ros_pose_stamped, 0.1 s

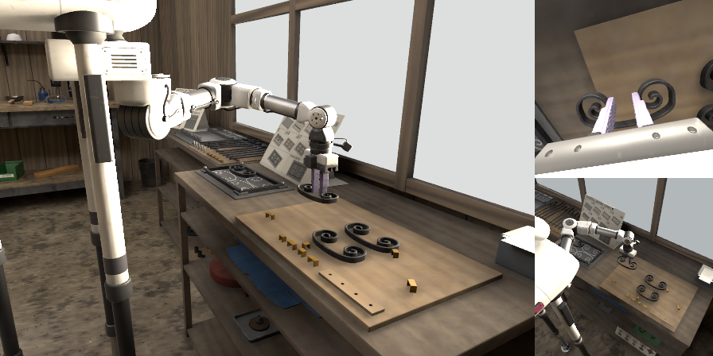R 715 -109 70, 1 0 -100, -1 -100 0, 29. Base. Camera 33 -1001 434, 47 84 -28, 87 -49 1
pose: {position: {x: 0.7148, y: -0.1088, z: 0.0703}, orientation: {x: 1.000, y: -0.005, z: 0.003, w: 0.002}}
gripper: {position: 0.0291}
base: {forward: 0.0000, left: 0.0000, turn_left: 0.000}

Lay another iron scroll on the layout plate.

pose: {position: {x: 0.7127, y: -0.0535, z: 0.0726}, orientation: {x: 1.000, y: -0.003, z: 0.002, w: 0.002}}
gripper: {position: 0.0341}
